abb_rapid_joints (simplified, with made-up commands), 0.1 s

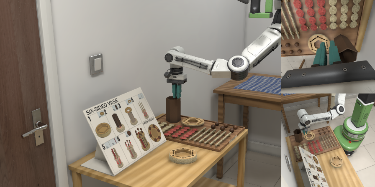R joints -65 54 63 75 -48 -102 91, 820 252 183, 0 0 -100, 100 5 0, 12. Torso joints 547. Base. Camera -40 2018 774, 50 -82 -28, -86 -51 -3
MoveAbsJ [-65.3,54.4,63.3,75.0,-48.0,-101.7,90.6], v10, fine, tool0;
g_MoveTo 12.0;
Set_torso [547.5];
Set_base [0.0,0.0,0.0];

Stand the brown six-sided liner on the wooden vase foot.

MoveAbsJ [-65.4,54.4,63.4,75.2,-48.0,-101.8,90.6], v10, fine, tool0;
g_MoveTo 9.0;
